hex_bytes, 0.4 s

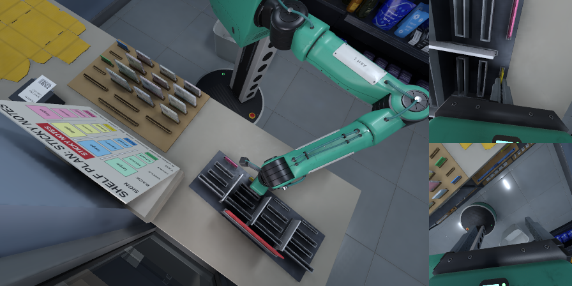R -343 455 999, 0 100 0, -51 0 86, 110. L 220 756 103, 0 100 0, 64 0 77, 2. Base. Camera 795, 7 94 32, 100 -8 0

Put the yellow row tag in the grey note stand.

8008008008008008000008067FD7FE800800800D8F800800800
